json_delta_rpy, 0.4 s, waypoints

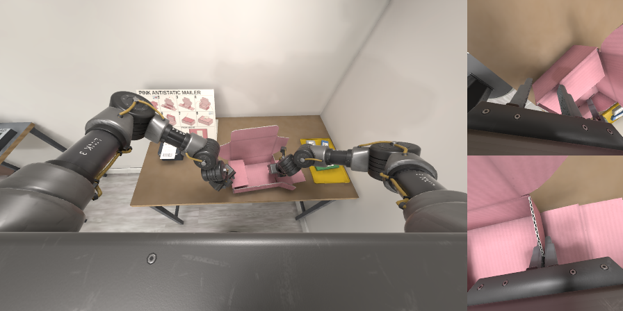R 515 -221 18, 38 6 -92, 17 -99 0, 2. L 416 27 81, 21 -22 -95, 67 -68 30, 51. Base. Head 0 57. Camera 116 1 779, 54 0 -84, 0 -100 0

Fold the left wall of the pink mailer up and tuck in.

{"right": {"position": {"x": -0.6, "y": 1.3, "z": -9.9}, "rotation": {"roll": 0.0, "pitch": 0.9, "yaw": 0.4}, "grip": 0.00}, "left": {"position": {"x": 14.1, "y": -3.8, "z": -3.6}, "rotation": {"roll": -3.0, "pitch": -2.3, "yaw": -31.0}, "grip": 0.30}, "base": {"forward": -0.2, "left": 0.0, "turn_left": 0.0}}
